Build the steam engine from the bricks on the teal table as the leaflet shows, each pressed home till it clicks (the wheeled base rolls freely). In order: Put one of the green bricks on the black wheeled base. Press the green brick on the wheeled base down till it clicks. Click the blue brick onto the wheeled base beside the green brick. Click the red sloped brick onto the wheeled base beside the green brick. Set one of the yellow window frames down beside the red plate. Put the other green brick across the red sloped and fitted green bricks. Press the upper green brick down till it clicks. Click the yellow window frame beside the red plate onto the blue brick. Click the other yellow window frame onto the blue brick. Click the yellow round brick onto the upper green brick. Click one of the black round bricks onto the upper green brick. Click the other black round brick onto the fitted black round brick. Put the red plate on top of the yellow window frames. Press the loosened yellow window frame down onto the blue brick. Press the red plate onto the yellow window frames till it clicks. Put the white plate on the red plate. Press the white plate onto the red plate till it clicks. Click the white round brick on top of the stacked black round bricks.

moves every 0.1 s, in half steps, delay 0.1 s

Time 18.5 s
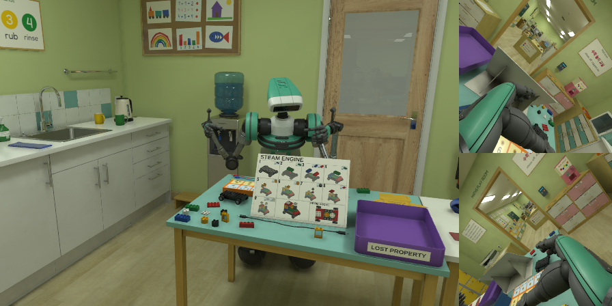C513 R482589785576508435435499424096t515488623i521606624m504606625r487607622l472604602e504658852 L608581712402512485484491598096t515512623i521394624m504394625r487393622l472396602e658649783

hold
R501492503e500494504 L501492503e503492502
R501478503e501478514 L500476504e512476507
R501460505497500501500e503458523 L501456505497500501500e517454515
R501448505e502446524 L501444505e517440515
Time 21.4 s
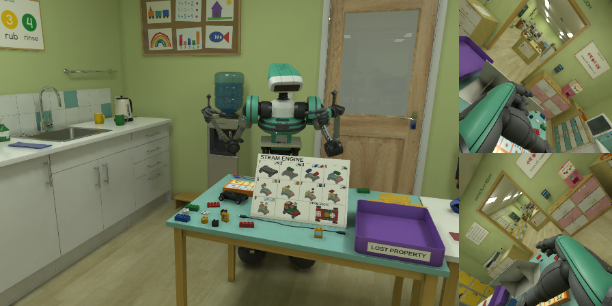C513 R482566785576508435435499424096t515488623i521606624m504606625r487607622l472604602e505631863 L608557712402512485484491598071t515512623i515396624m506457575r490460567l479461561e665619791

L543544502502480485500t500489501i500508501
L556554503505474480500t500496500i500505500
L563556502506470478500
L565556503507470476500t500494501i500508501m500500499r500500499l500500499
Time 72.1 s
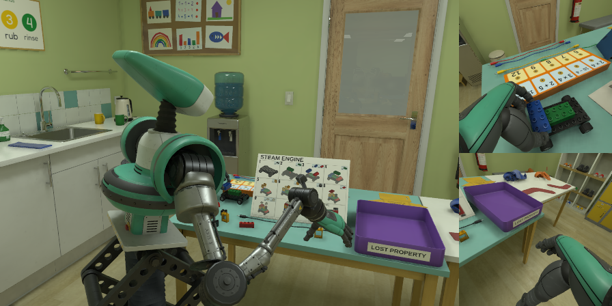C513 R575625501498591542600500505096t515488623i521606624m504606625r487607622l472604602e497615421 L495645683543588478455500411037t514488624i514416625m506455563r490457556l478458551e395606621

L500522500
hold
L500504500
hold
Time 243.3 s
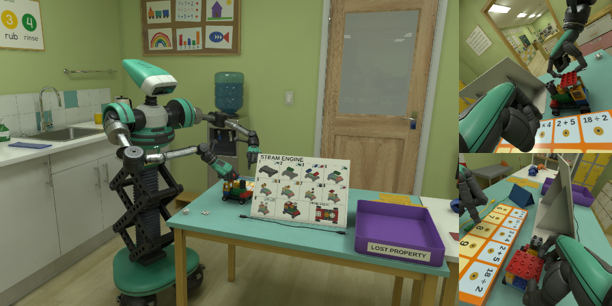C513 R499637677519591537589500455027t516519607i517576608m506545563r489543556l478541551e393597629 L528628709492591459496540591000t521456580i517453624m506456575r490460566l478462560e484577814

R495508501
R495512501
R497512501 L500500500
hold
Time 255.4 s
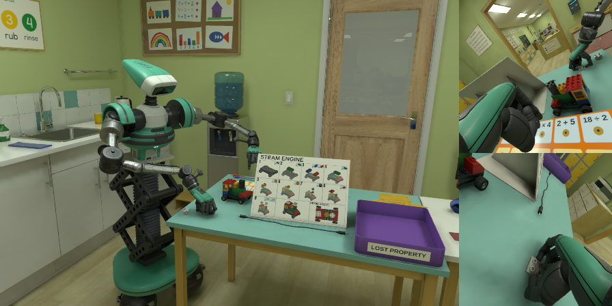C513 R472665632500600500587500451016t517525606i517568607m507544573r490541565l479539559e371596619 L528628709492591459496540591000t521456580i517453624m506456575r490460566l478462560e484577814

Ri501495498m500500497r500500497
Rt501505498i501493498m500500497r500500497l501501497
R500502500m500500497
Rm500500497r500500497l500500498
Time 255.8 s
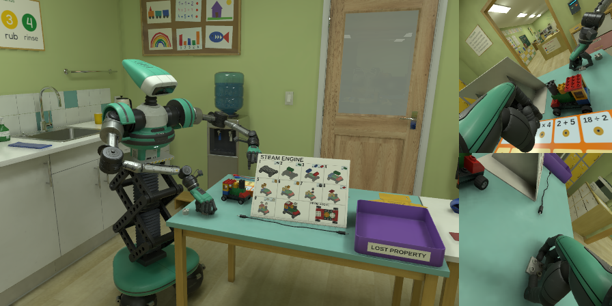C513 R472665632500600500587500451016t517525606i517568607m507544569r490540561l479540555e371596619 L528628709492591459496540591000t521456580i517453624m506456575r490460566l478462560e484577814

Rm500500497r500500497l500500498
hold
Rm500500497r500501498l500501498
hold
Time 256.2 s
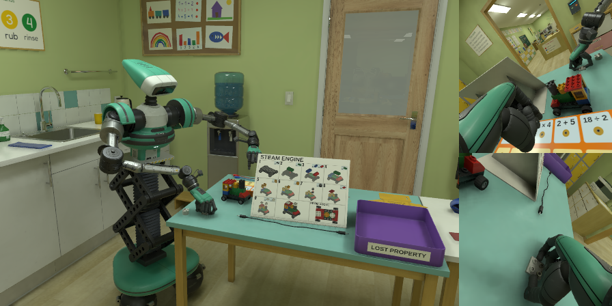C513 R472665632500600500587500451016t517525606i517568607m507544566r490540558l479540553e371596619 L528628709492591459496540591000t521456580i517453624m506456575r490460566l478462560e484577814

hold
R501482503m500501498r499501499l500501499
R502458508
R514434524
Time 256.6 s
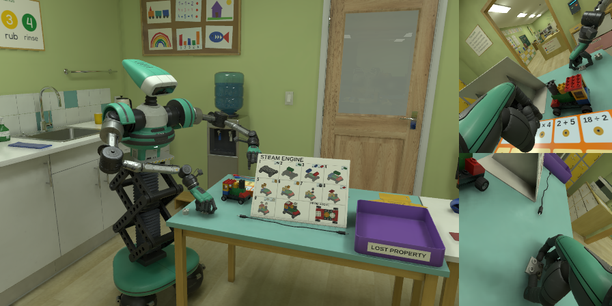C513 R472663632500600500587500451016t518525606i517568607m507544563r490542557l478541552e371595619 L528628709492591459496540591000t521456580i517453624m506456575r490460566l478462560e484577814

R523424544i501493498r500501499
R534426561502498501500e548480505
R539434572
R543442578
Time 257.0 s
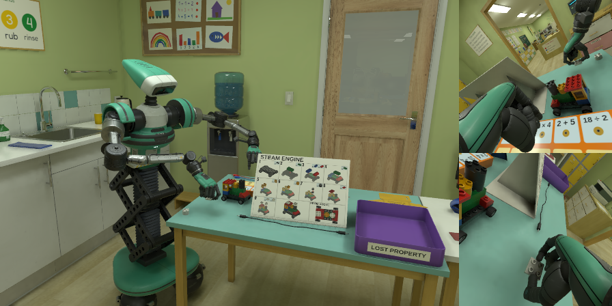C513 R477648642500600500587500451016t518525606i517567608m507545562r490543556l478541551e377592619 L528628709492591459496540591000t521456580i517453624m506456575r490460566l478462560e484577814

R543446581
R544452583499498502500
R545456586e575486539
R546462587e575484546
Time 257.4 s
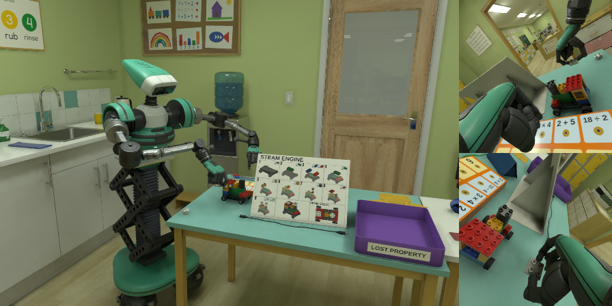C513 R488636661499600500588501452016t518525606i517567608m507545562r490543556l478541551e395589626 L528628709492591459496540591000t521456580i517453624m506456575r490460566l478462560e484577814

R546470587e572488551
R544482583502498501500e564496553
R537496575e553500552
R526514547
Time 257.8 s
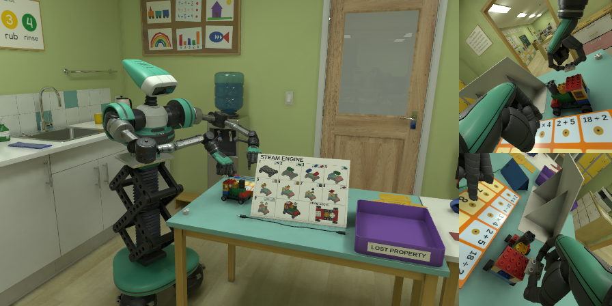C513 R496632676498600500588502452016t518525606i517567608m507545562r490543556l478541551e406588634 L529628709492591459496540591000t521456580i517453624m506456575r490460566l478462560e484577814

R512526523
R501522505
hold
hold
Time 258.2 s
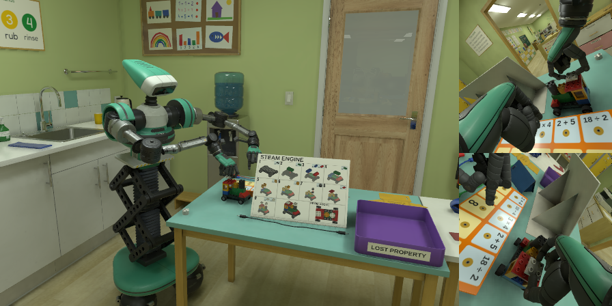C513 R499636681499600500588501453016t518525606i517567608m507545562r490543556l478541551e410590640 L528628709492591459496540591000t521456580i517453624m506456575r490460566l478462560e484577814

R500500500
R500500500501500498500
R498502499506500497500t498505498
R496502500513500494500
R495504501518498492500
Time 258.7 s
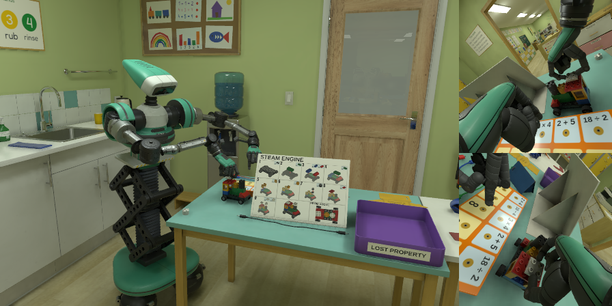C513 R499637681500600503588501453016t517525607i517568608m507545562r490543556l478541551e409590639 L529628709492591459496540591000t521456580i517453624m506456575r490460566l478462560e484577814

R495504501516498493500
R497508501510500494500
R500510500504500498500
hold
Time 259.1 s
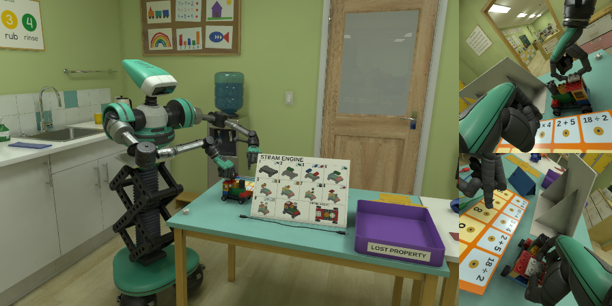C513 R498638682505599513588502453016t516526607i517568608m507545562r490543556l478541551e405593637 L528628709492591459496540591000t521456580i517453624m506456575r490460566l478462560e484577814

hold
hold
R499500502503506499500
R501502503504512500500
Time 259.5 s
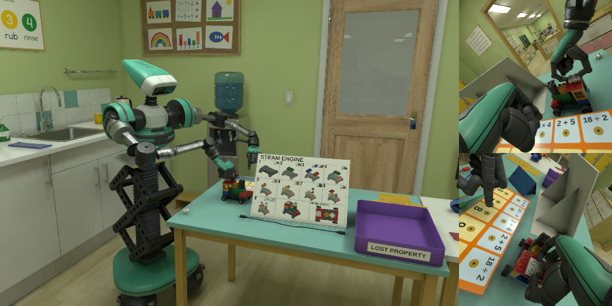C513 R498639682505599513588502453016t516526607i517568608m507545562r490543556l478541551e405594637 L528628709492591459496540591000t521456580i517453624m506456575r490460566l478462560e484577814

R501502503504510500500t501505498
hold
R498504499
R498508499
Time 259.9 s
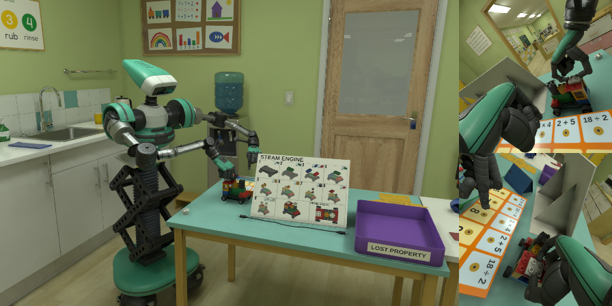C513 R498639683505599515586503449016t517525607i517568608m507545562r490543556l478541551e405595637 L529628709492591459496540591000t521456580i517453624m506456575r490460566l478462560e484577814

R500508500
hold
hold
Rt500504499i501494498
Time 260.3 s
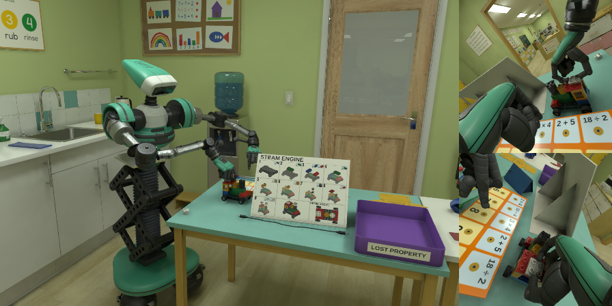C513 R498640682506599515586503449016t517525606i517568608m507545562r490543556l478541551e405595638 L528628709492591459496540591000t521456580i517453624m506456575r490460566l478462560e484577814

R500502500t500501500i500498500
Rt500499500i500501500
R499500502499500502500t500498500
R499496502491498504500t500497500i500502500
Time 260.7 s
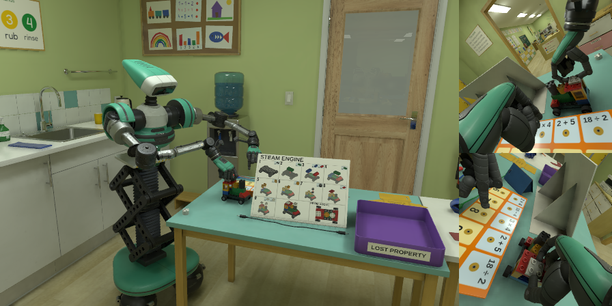C513 R498640682505599515586503449017t517525606i517568608m507545562r490543556l478541551e405595638 L528628709492591459496540591000t521456580i517453624m506456575r490460566l478462560e484577814

R501490503483496506500t500497500i500503500
R501484505478494506500i500504500m500499503r500499502l500499502e525472512
R500486504478494506500m500499507r500499504l501497503
R499490502486498504500m500499508l500499505
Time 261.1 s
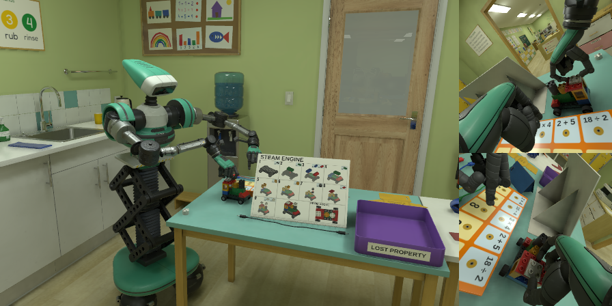C513 R498638683501600503587500451021t517522606i517572608m507544564r490542557l478541552e408592639 L529628709492591459496540591000t521456580i517453624m506456575r490460566l478462560e484577814

R500496500495500501500m500500506r500499506l500499503
Rm500500505l500500502
Rr500499504l501500502
R499500502t500503500i500497500r500500503l501500504
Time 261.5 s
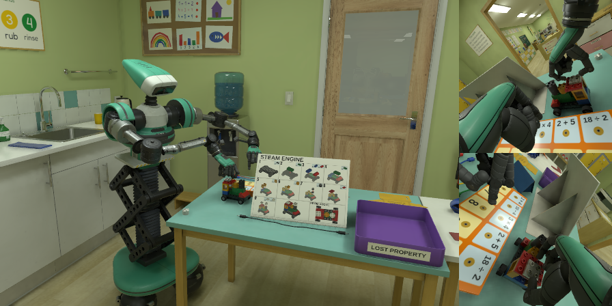C513 R498637682500600499587499451022t517522606i517573608m507543573r490540564l478539556e410590641 L528628709492591459496540591000t521456580i517453624m506456575r490460566l478462560e484577814

Rt500505500i500495500r500500502
Ri500495500
Ri501495500
Ri501495500
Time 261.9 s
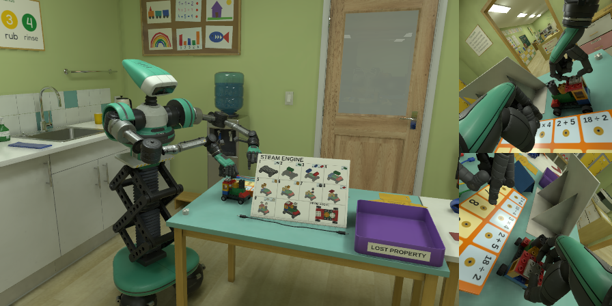C513 R498637683500600499587499451015t517526606i517568608m507543574r490540566l479539560e410590641 L528628709492591459496540591000t521456580i517453624m506456575r490460566l478462560e484577814

Rt501502500i501495500
Rt501503500i500495500
Rt500503500i500495500
Rt500504500i500495500
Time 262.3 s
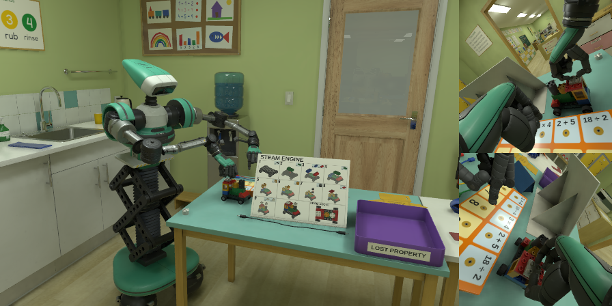C513 R498637683500600499587499451008t517529606i518560608m507543574r490540566l479539560e410590641 L529628709492591459496540591000t521456580i517453624m506456575r490460566l478462560e484577814

Rt500504500i501495500
Rt500504500i501494500
Rt500503500i501494500
Rt500503500i500495499
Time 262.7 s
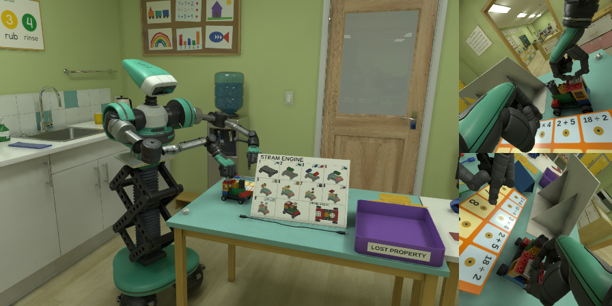C513 R498637683500600499587499451000t517534607i519553608m507543574r490540566l479539560e410590641 L529628709492591459496540591000t521456580i517453624m506456575r490460566l478462560e484577814

Rt500503500
Rt500504500
R499496497498498499500t500504500
R499494495t500505500
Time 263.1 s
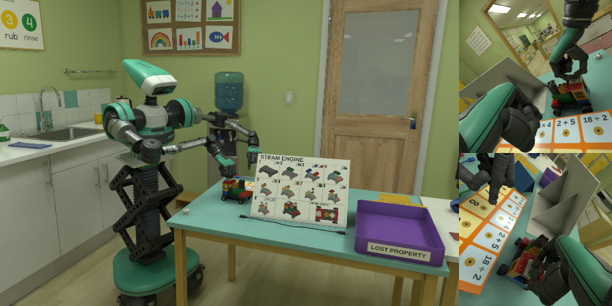C513 R498637682500600498588499452000t517538607i519551608m507543574r490540566l479539560e410590640 L529628709492591459496540591000t521456580i517453624m506456575r490460566l478462560e484577814

R499500495t500505499
R498508499t500502498i500498499r500500499l500500499
R498512499t501502498i501497498m500500498r500500497l500500498
R500510500m500500497l500500497
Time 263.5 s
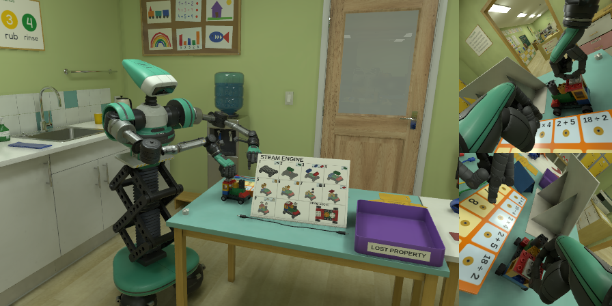C513 R498637682501600498588498452000t517540607i519551608m507543574r490540566l479539559e410590640 L528628709492591459496540591000t521456580i517453624m506456575r490460566l478462560e484577814

R500514500m500500497r500500497
R497518501t501507496i501493496m500500497l500501498
R497520501t502513493i502488493m500500497r500500497l501501498
R497522501t502515492i502486492m500500497l501501498
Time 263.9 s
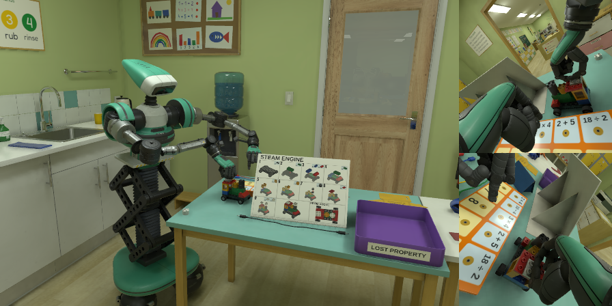C513 R498639682502600498588498452000t517540605i520550606m507543569r490540562l479540556e409591640 L528628709492591459496540591000t521456580i517453624m506456575r490460566l478462560e484577814

R498526499i502487492m500500497r500500497l501501498
R503500499500500500500m500500497r500500497l500500498
R501500498501500503500m500500497l500500498
R501502498r500501498l500500498
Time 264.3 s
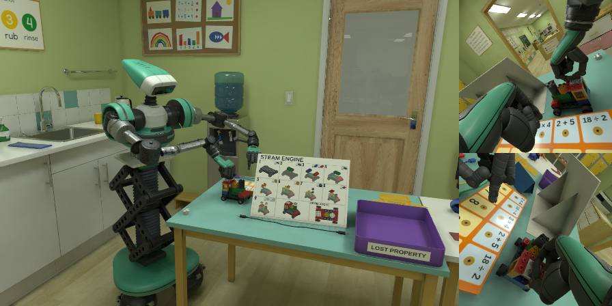C513 R498638682502600498588497452000t517541606i520550607m507543566r490540559l479540553e409591640 L528628709492591459496540591000t521456580i517453624m506456575r490460566l478462560e484577814

R498502499499500502500t503514491m500501498l500501498
Rr500501499
Rm500501499r499501499l500501499
R498502499t503513492i503488492m500501498r499501498l500501499
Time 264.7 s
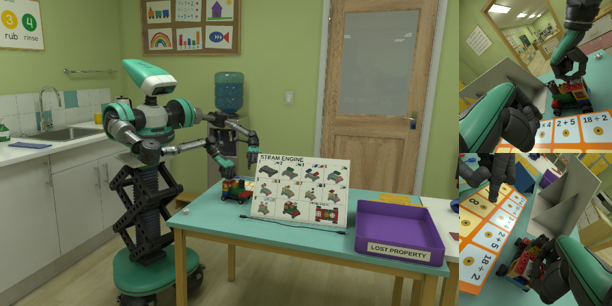C513 R498638682502600498588498453000t517541606i520550607m507545563r490542557l478541551e409591640 L528628709492591459496540591000t521456580i517453624m506456575r490460566l478462560e484577814

R498494499t502508495i502493495m500501497r500501498l500501498
R498486499t501503498i501497498r500501498
R500476500t501500499i501500500m500500499r500502499
R500472500t501500499m500499503r500500502l501499502
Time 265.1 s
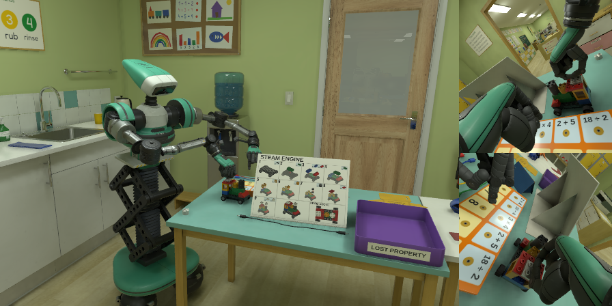C513 R498637682501600498588498452000t517540606i520551607m507546561r490543555l478542549e409591640 L529628709492591459496540591000t521456580i517453624m506456575r490460566l478462560e484577814

R500480500m500499505r500499504l501499504
Rm500499505r500499504l501499504
R500498500m500499504r500499503l500499503
hold
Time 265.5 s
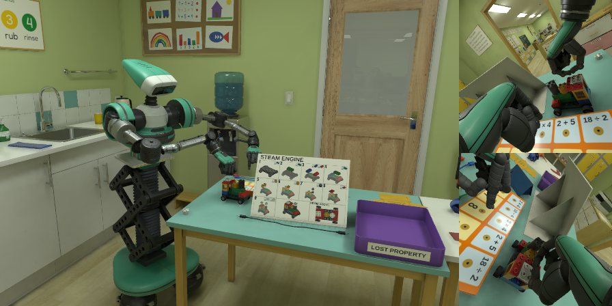C513 R498633682501600498588498452000t517539606i520551607m507544566r490542559l479541554e410589640 L529628709492591459496540591000t521456580i517453624m506456575r490460566l478462560e484577814

hold
hold
R498484499
R494470494503504499500
R477470475505510496500m500500501
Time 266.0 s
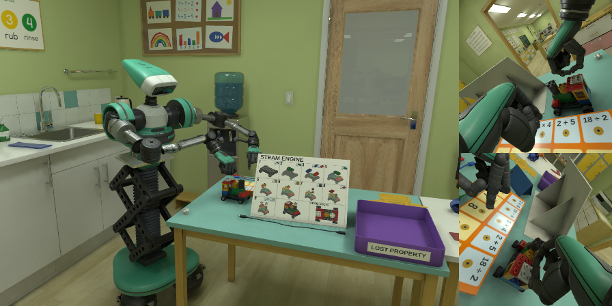C513 R498631682501600498588498452000t517539606i520551607m507544567r490541560l478540554e410588639 L529628709492591459496540591000t521456580i517453624m506456575r490460566l478462560e484577814

R461482456508516493500e458502457
R447498444509518492500e442508448
R445510443509518492500i499499499e436514451
R452514451507516492500
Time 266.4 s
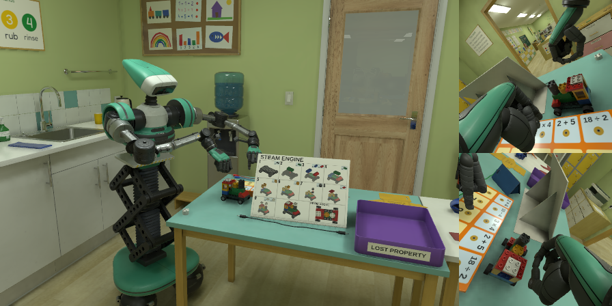C513 R491628675506600503583497444000t517539606i520551607m507543568r490541560l478540554e402589632 L529628709492591459496541591000t521456580i517453624m506456575r490460566l478462560e484577814

R466508464506514494500i500498499
R482504480
hold
R500500500500500500500
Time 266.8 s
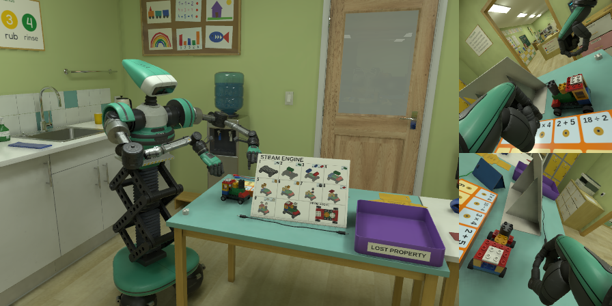C513 R484630667511599507577496436000t517539606i520551607m507544568r490541560l478540554e393592626 L528628709492591459496540591000t521456580i517453624m506456575r490460566l478462560e484577814

hold
Ri500499500
Rt500498504i498504507r500500501
Rt501484515i496521517m500500502l501500501
Rt499465519i496542517r500500502
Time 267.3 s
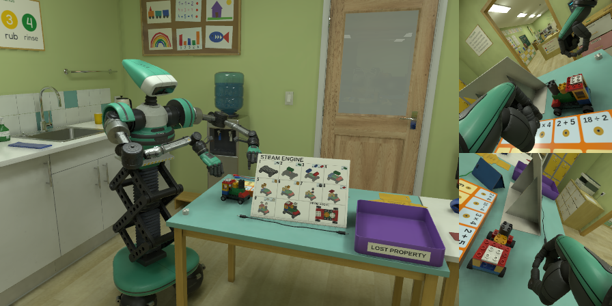C513 R484630667511599507577496436002t518534612i517558617m507543569r490541561l478540555e393592626 L528628709492591459496540591000t521456580i517453624m506456575r490460566l478462560e484577814

Rt497457512i497544508m499501504r500499504l500500502
Rt499470503i500527500m499500505r500499505l500500503
Rt499484498i501513497r500499503l500500502
Rt499493498r500500502l500500502
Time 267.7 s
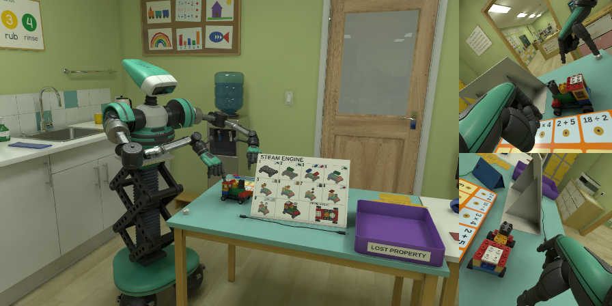C513 R484630667511599507577496436064t516493625i515601625m506544574r490540565l479540557e393592626 L528628709492591459496540591000t521456580i517453624m506456575r490460566l478462560e484577814

Ri500504499
Rl500499501
Rl501499501
R495500497t500507501i500498501
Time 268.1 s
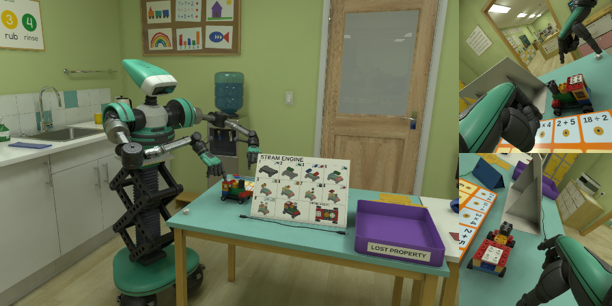C513 R484630667511599507577496436071t515488623i515605624m506543575r490540566l478540559e393592626 L528628709492591459496540591000t521456580i517453624m506456575r490460566l478462560e484577814

R482506483504506498500t500512501i500492501
R466514464507514495500t500515501i500489502
R445520443509520492500t500513500i500489500e424510467
R431522427513524489500t500512500e401506463
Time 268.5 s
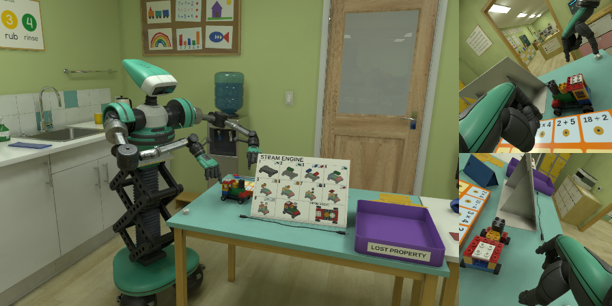C513 R479632662514599509573496431051t515502624i515593627m506543575r490540566l479539559e388593624 L529628709492591459496541591000t521456580i517453624m506456575r490460566l478462560e484577814

R422522420513526489500t500507500i500498498e386502466
R420522419512526488500t500507500i500494499e382498473
R422526420512524488500i500489500e381490482
R422530422512524488500i500490500e383484490
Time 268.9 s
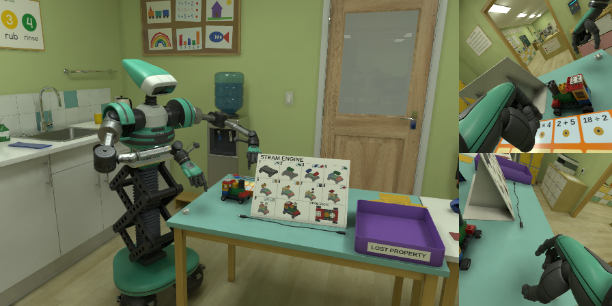C513 R463637646524596515559498419037t515513624i515586625m506543575r490540566l479539559e366594617 L528628709492591459496540591000t521456580i517453624m506456575r490460566l478462560e484577814

R428536428511526485500t500502500e394484499
R438544439511528485500t500503500i500497500m500500499r500500499e414488505
R460546461509522489500t501512499i501489499m500500497r500500497l500500498
R482540483504514493500t500501500i500497500m501500500r499500500l500499500
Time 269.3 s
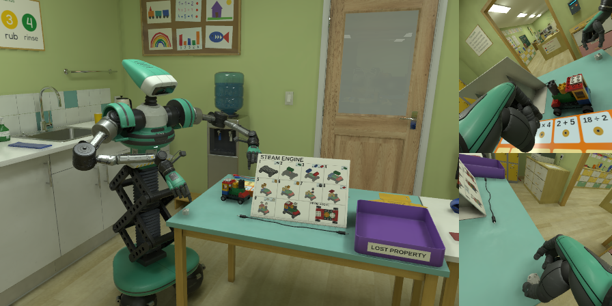C513 R450645632537591517543500410029t515517624i516577625m506543574r490540566l479539559e344591616 L528628709492591459496540591000t521456580i517453624m506456575r490460566l478462560e484577814

R495526497t500497500i499503500m500500501r500500501l500500501
hold
R500500500500500500500
hold
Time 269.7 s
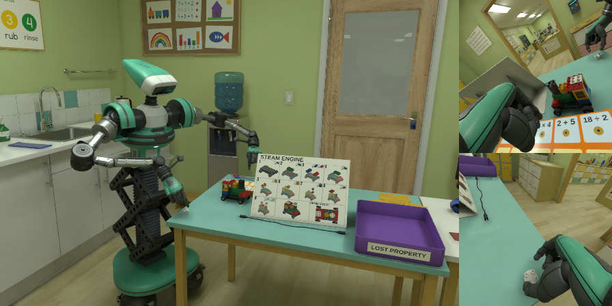C513 R449649631540590517539500408030t515516624i515578625m506543574r490540566l479539560e341592618 L528628709492591459496540591000t521456580i517453624m506456575r490460566l478462560e484577814

R498502499
R497516498
R494532499
R496538500
R497536501
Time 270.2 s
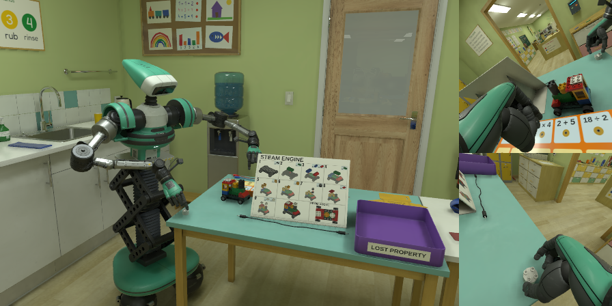C513 R448654631539590517539500408030t515516624i515578625m506543574r490540566l479539560e340593618 L528628709492591459496540591000t521456580i517453624m506456575r490460566l478462560e484577814

R500528500
R500522500
R500512500
hold
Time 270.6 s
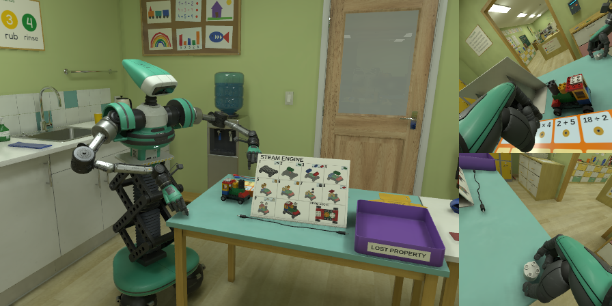C513 R448659631539590517539500408030t515516624i515578625m506543574r490540566l479539560e340596619 L528628709492591459496540591000t521456580i517453624m506456575r490460566l478462560e484577814

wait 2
Rt500506500i500494500
Rt500512500i500489500
Rt500512500i500488500
Rt500501500i500497500
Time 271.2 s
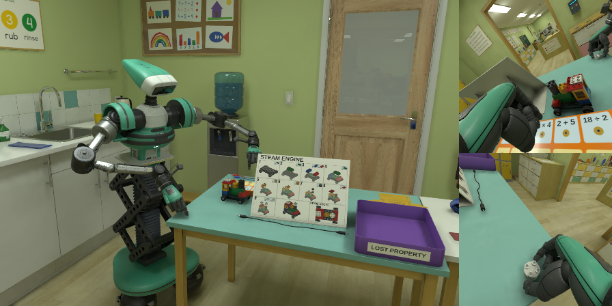C513 R448659631539590517539500408021t515522624i515572625m506543574r490540566l479539560e341596619 L528628709492591459496540591000t521456580i517453624m506456575r490460566l478462560e484577814

Rt501509497i502490497m500500498r500500498l500500498
Rt502519494i503480494m500500497r500500497
Rt502526491i503476491m500500497l501500497
Rt502525492m500500497r500500497
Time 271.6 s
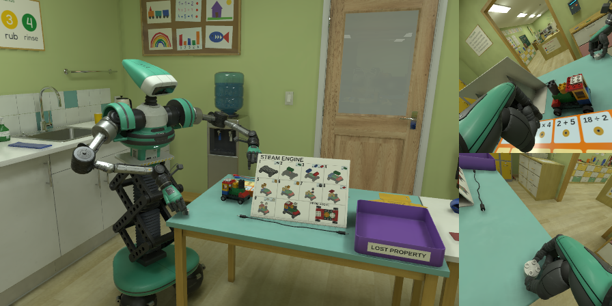C513 R448659631539590517539500408014t515526624i516567625m506543572r490540565l479539558e341596619 L528628709492591459496540591000t521456580i517453624m506456575r490460566l478462560e484577814

Rt502525492i504475491m500500497r500500497l501500497
Rm500500497
Ri504476492m500500497r500500497l500500498
Rm500500497l500500498
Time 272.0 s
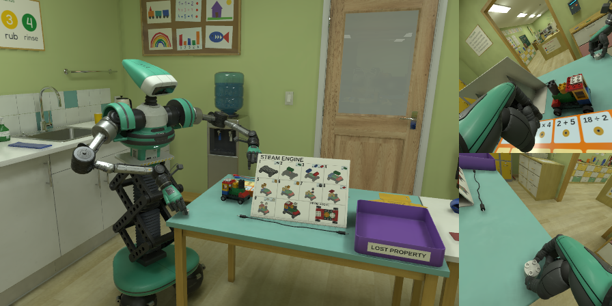C513 R448659631539590517539500408014t515526624i515567625m506544568r491540561l479539555e341596619 L528628709492591459496540591000t521456580i517453624m506456575r490460566l478462560e484577814

Rm500500497r499500497l500500498
R500488500
R502466501m500501498r500501498l500501498
R512444507500502500500
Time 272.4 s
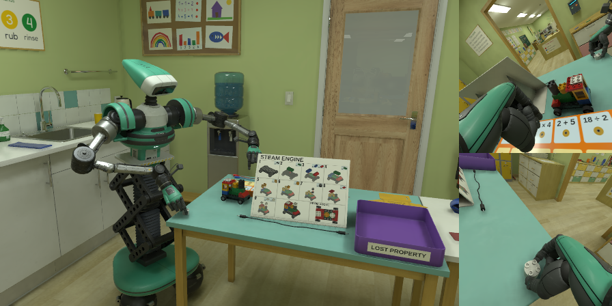C513 R448659631539590517539500408014t515527624i515567625m506544565r490540558l479539553e340596619 L528628709492591459496540591000t521456580i517453624m506456575r490460566l478462560e484577814

R530428520500504500500e532492489
R550426534500504500500m500501499r499501499l500501499e559502490
R566432541502504501500e581514496
R575444546502504501500e595522504
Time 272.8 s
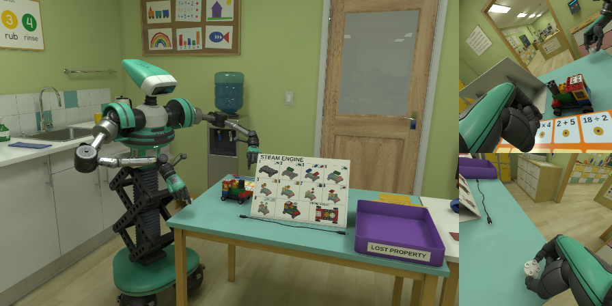C513 R455644636540590516537500407014t515527624i515567625m506545563r490541556l478541551e351595618 L528628709492591459496540591000t521456580i517453624m506456575r490460566l478462560e484577814

R579450551r500502499l500501500e604520512
R581454552500504500500e607514518
R583458553e608510526
R584462554e606504532
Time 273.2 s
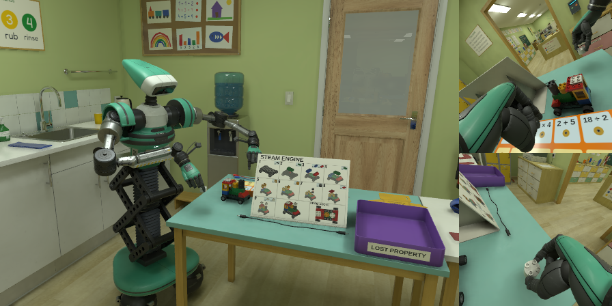C513 R470635645540590515535500406015t515527624i515567625m506545563r490543556l478542551e367598620 L529628709492591459496540591000t521456580i517453624m506456575r490460566l478462560e484577814

R584466554501502498500e602498539
R586468555501504498500e599492544
R586470555500504500500
R586474555500504500500
